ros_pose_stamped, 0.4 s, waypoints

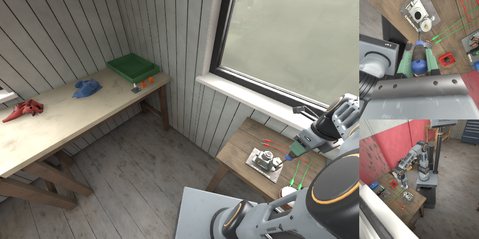R 337 -191 1047, 0 0 -100, 50 -87 0, 31. Base. Head 12 49. Camera 16 182 1476, 64 14 -75, 21 -98 0
pose: {position: {x: 0.3370, y: -0.1907, z: 1.0468}, orientation: {x: 0.966, y: 0.258, z: 0.002, w: 0.000}}
gripper: {position: 0.0310}
base: {forward: 0.0000, left: 0.0000, turn_left: 0.000}
head: {pan: 0.209, tilt: 0.855}

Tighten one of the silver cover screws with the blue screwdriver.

pose: {position: {x: 0.3346, y: -0.1882, z: 1.0472}, orientation: {x: 0.738, y: 0.675, z: 0.002, w: 0.000}}
gripper: {position: 0.0216}
